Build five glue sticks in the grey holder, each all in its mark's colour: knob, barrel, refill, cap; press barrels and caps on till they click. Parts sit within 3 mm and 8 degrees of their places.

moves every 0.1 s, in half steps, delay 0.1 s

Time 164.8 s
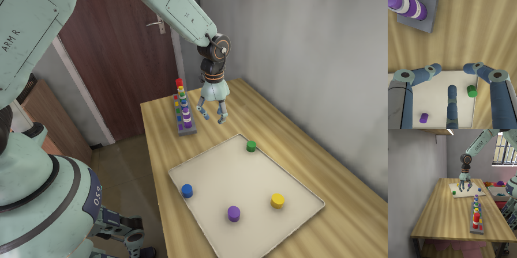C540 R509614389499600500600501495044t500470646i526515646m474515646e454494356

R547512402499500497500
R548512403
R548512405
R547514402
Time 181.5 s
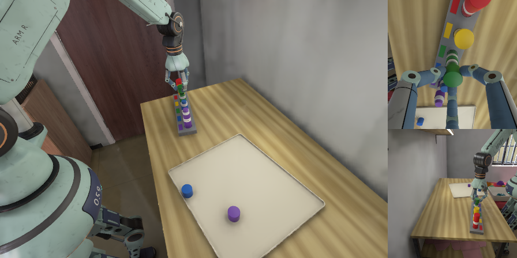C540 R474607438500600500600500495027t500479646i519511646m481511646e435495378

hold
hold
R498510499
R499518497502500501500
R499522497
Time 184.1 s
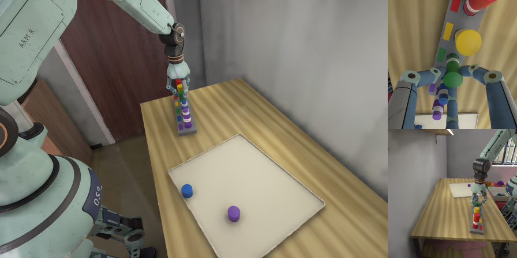C540 R474614438499600500600501496027t500479646i519511645m481511646e437499380

R500494500i485491493m516491492
hold
hold
R500508500
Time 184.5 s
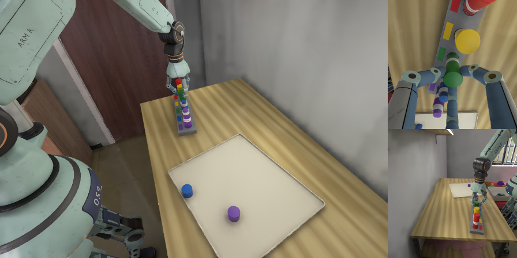C540 R474613438499600500600501495027t500479646i519511646m481511646e437498380

R500514500t500509496i488493494m512493494
R500510500t500503499i496497499m504498499
Rt500499500i501501500m499501500
Rt500497500i503502500m497502500
R500506500t500495500i504502500m496502500
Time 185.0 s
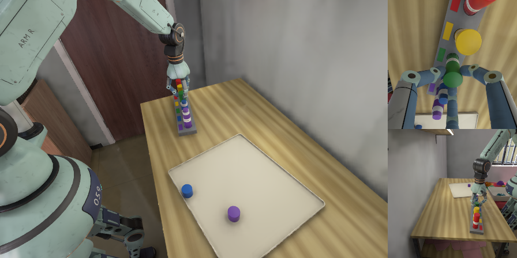C540 R474615438500600501600500496029t500478646i520512646m480511646e437499380

Rt500491500i507504500m494504500
Rt500494500i504502500
hold
Ri500500501m499500501
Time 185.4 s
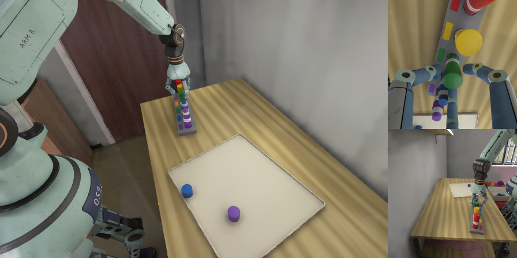C540 R474615438499600500600501496043t500470646i526515646m475515646e437499380

Ri500500501
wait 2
R500482500
R499460496
R500440477
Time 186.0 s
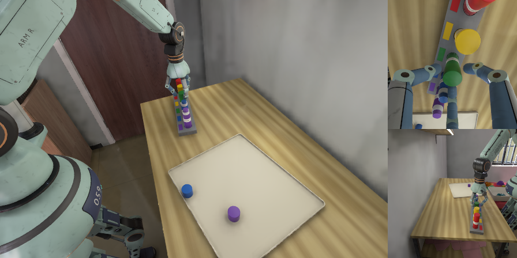C540 R474612438500600501600500496044t500470646i526515647m474515647e437498380

R502434454
R503456427
R504490408
R506512398
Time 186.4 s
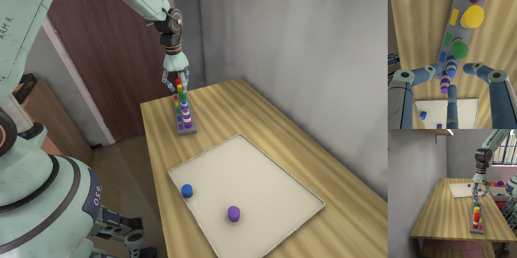C540 R474602425500600501600500496044t500470646i526515647m474515647e434487371

R505522400
R505528400
R505528400
R505526400
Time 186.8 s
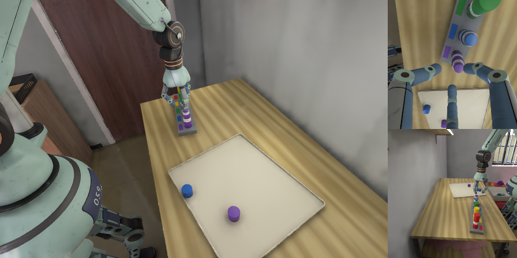C540 R476607403499600501600501496044t500470646i526515647m474515647e436481361

R504526401
R504526401498500499500
R504526401
R505526400
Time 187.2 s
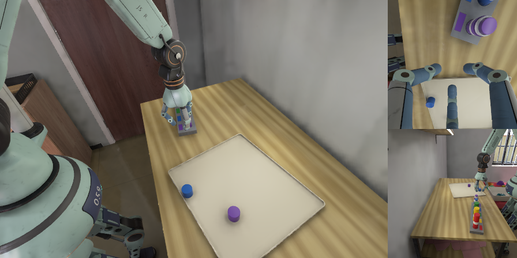C540 R477613381499600501600501496044t500470646i526515647m474515647e439478352

R505526400
R505526400
R505526400498500499500
R503526399
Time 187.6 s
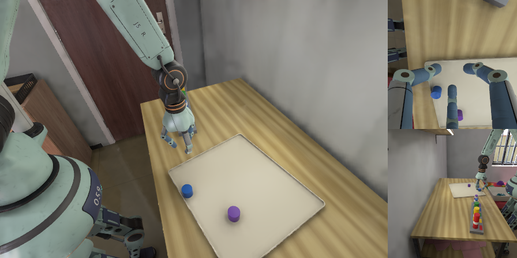C540 R478618359499600501600501496044t500470646i526515647m474515647e443478343

R503528399
R503528403
R505528410
R503526433
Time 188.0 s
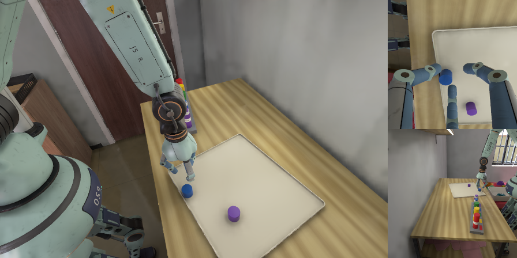C540 R479624337500600501600500496044t500470646i526515647m474515647e450480333

R500522460
R501512481
R500504494498500499500
hold
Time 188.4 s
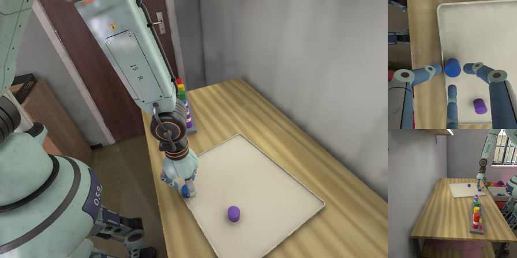C540 R479628329500600500600500496044t500470646i526515647m474515647e454483327

hold
R499514502
R499528504t500504501i495497500m505497500
R501532503
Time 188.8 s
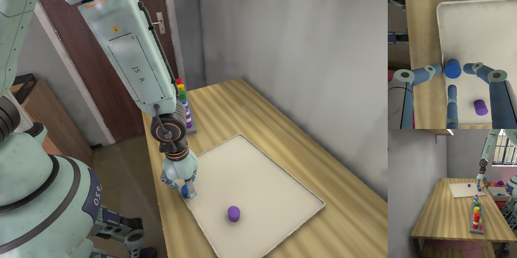C540 R479630329500600500600500496044t500470646i526515647m474515647e455483327

R500528500t500505500i495497500m505497500
R500516500t500506500i495497500m505497500
R500504500t500506500i495497500m505497500
Rt500501500i498499500m501500500
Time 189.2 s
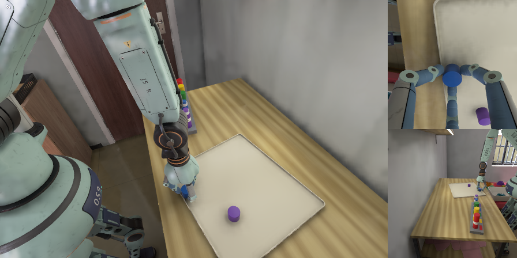C540 R479635330500600500600500496032t500475648i520511647m480511647e459488328

Rt500505497i494497497m506497497
Rt500510495i488493494m512493494
Rt500516493i483491491m517490491
R502496501m515492492
